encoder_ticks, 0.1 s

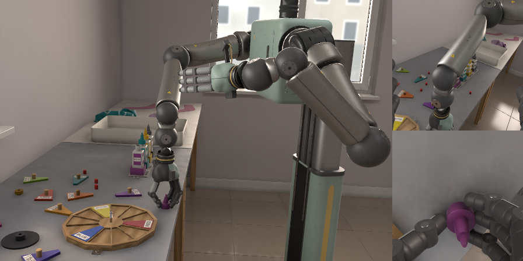R joints 83 -7 -126 74 -54 2 -27, 468 57 21, 0 0 -100, -93 -36 0, 26, tips 0 -19 143, 23 16 145, 0 24 147, -23 14 144. L joints -15 47 47 136 -69 38 158, 379 226 462, 33 -93 -16, -94 -34 4, 126, tips 0 76 145, 23 -74 147, 0 -74 147, -23 -74 147. Torso joints 844. Base. Camera 630 1355 585, -19 -95 -23, -98 19 4
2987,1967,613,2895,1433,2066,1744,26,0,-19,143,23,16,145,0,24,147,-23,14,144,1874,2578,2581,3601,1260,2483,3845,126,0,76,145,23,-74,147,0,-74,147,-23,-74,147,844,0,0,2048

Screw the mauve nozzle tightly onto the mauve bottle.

2987,1967,613,2895,1433,2066,1744,9,0,14,124,23,1,139,0,-3,137,-23,-1,138,1874,2578,2581,3601,1260,2483,3845,126,0,76,145,23,-74,147,0,-74,147,-23,-74,147,844,0,0,2048
